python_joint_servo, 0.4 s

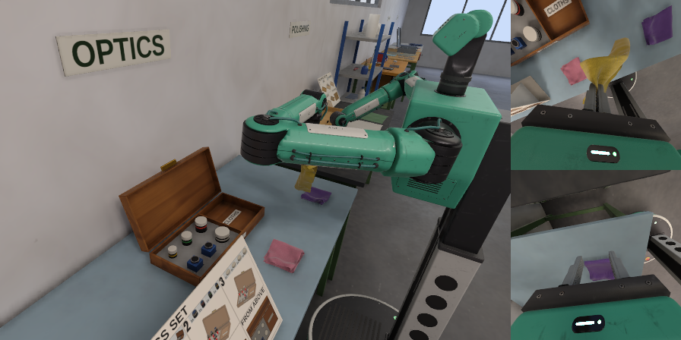R joints 94 78 -125 116 -98 56 -52, 433 -410 139, 1 14 -99, -100 0 -1, 50. L joints 93 32 -90 124 -87 90 -122, 431 71 345, 0 -1 -100, -57 -82 0, 2. Torso joints 772. Base. Camera 155 1039 829, 38 -79 -48, -89 -46 6
right.servo_j([1.640, 1.357, -2.190, 2.022, -1.706, 0.974, -0.908])
right.gripper.move(0.050)
left.servo_j([1.626, 0.553, -1.562, 2.164, -1.517, 1.569, -2.137])
left.gripper.move(0.002)
torso.move(0.772)
base.move(0.000, 0.000, 0.000)

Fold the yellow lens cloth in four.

right.servo_j([1.630, 1.361, -2.177, 2.023, -1.707, 0.978, -0.909])
left.servo_j([1.604, 0.549, -1.584, 2.164, -1.546, 1.555, -2.136])
left.gripper.move(0.000)
base.move(0.000, 0.000, -0.001)
